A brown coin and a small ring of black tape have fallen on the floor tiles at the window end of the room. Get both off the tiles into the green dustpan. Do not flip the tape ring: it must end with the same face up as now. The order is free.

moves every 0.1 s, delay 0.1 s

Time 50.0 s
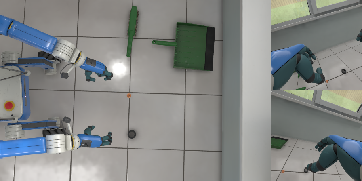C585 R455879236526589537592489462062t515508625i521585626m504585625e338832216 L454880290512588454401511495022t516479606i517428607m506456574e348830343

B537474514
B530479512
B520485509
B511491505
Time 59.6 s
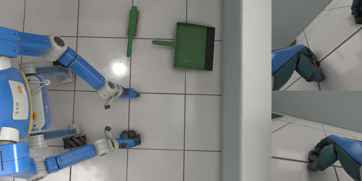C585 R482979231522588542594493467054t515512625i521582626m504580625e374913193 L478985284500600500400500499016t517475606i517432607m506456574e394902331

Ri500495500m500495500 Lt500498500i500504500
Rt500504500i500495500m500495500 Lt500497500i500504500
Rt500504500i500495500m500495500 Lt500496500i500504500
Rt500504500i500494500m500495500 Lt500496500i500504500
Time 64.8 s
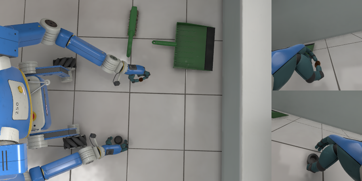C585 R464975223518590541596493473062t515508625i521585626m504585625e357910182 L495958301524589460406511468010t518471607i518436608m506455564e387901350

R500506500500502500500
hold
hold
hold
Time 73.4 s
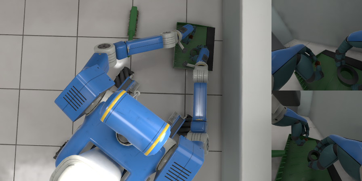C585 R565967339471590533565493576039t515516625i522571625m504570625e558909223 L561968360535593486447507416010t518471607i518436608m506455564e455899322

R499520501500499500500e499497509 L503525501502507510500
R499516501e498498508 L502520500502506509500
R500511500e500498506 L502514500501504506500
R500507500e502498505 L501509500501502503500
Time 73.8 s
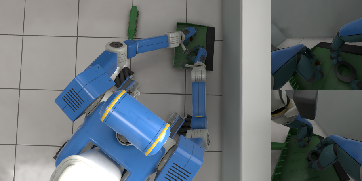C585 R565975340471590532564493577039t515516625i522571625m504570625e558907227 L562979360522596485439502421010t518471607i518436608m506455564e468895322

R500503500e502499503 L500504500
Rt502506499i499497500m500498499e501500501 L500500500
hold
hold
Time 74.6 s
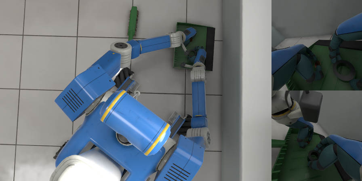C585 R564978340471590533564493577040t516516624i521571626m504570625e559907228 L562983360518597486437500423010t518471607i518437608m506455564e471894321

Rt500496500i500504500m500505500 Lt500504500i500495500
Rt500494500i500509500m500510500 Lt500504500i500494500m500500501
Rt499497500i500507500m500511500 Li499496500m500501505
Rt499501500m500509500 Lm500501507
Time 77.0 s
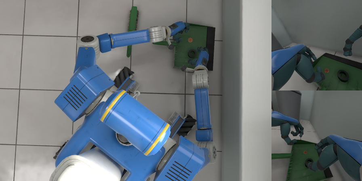C585 R562948332470590533563493577052t515513625i521580626m504580625e565907213 L549953358543588479440510421017t517475606i517431608m506457574e436894329

hold
hold
hold
hold
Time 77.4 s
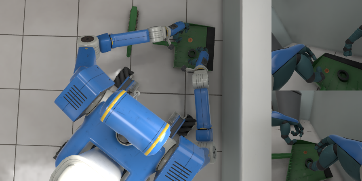C585 R562949332470590533563493577052t515513625i521580626m504580625e565907213 L549953358543588479440510421017t517475606i517431608m506457574e436894329

L500498500
done
